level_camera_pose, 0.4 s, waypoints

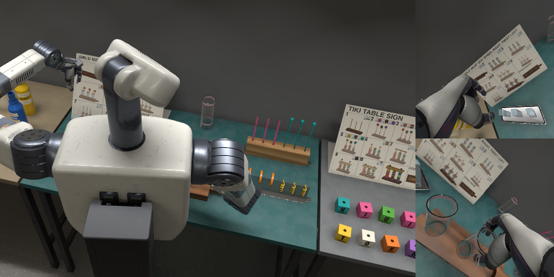R -85 1126 1023, 1 100 0, 12 0 99, 51, tips 14 11 124, 24 77 126, 6 76 126, -11 43 55, -22 42 50. L -437 968 1224, 0 100 0, -25 0 -97, 27, tips 15 -18 124, 15 -76 126, 6 -43 75, -10 -40 66, -21 -39 59. Base. Camera 1281, 5 71 70, 100 -7 0
R479781506501600500512500599051t500500500i500500500m500500500r500500500l500500500 L391742556500600500475500403027t500500500i500500500m500500500r500500500l500500500 B500500500

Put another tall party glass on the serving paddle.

R479783506501600500512500599036t501519497i499491499m500491498l501500500 L391742556500600500475500403026m500501499r500500499l501500500
